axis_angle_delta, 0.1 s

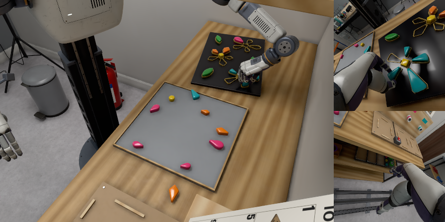R 190 -370 85, 0 0 -100, 100 0 0, 96, tips 15 -12 123, 21 106 124, 4 106 125, -13 107 122, -28 104 102. L 416 503 37, -2 3 -100, 72 69 1, 12, tips 15 -28 124, 15 -64 126, 6 -45 62, -10 -43 56, -22 -42 51. Base. Camera 876 -247 724, -56 40 -73, 60 80 -2

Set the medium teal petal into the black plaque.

left position: 0.0 0.0 -0.5; gripper: 0.0; thumb: 0.1 -1.0 -0.2; index: 0.1 0.9 -0.2; middle: 0.0 0.0 0.0; ring: 0.0 0.0 0.0; little: 0.1 0.1 0.1
base: 0.0 0.0 0.0
